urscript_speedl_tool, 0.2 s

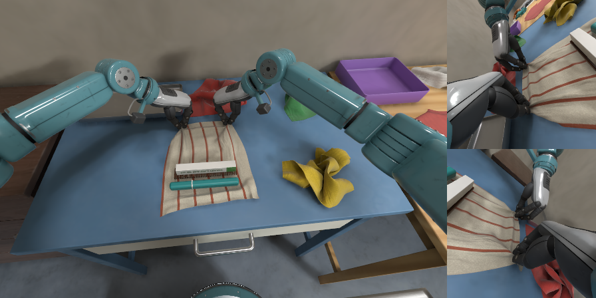R 9 459 436, -1 100 2, -94 -2 33, 0, tips 15 37 125, 22 48 125, 4 48 126. L -120 459 420, 2 100 1, -86 2 -50, 0, tips 13 -37 125, 20 -49 125, 4 -49 125. Base. Head -6 54. Camera 1261, 0 81 58, 100 0 0

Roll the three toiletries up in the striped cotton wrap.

speedl(in_tool([0.001, 0.000, 0.003, 0.01, 0.02, 0.00]), a=5) # right
rq_move(255) # right
set_thumb([0.000, 0.000, 0.000]) # right
set_index([0.000, 0.000, 0.000]) # right
set_middle([0.000, 0.000, 0.000]) # right
speedl(in_tool([0.000, 0.000, 0.004, 0.00, 0.00, 0.00]), a=5) # left
rq_move(255) # left
set_thumb([0.000, 0.000, 0.000]) # left
set_index([0.000, 0.000, 0.000]) # left
set_middle([0.000, 0.000, 0.000]) # left
set_base([0.000, 0.000, 0.00])
set_head([0.00, 0.00])
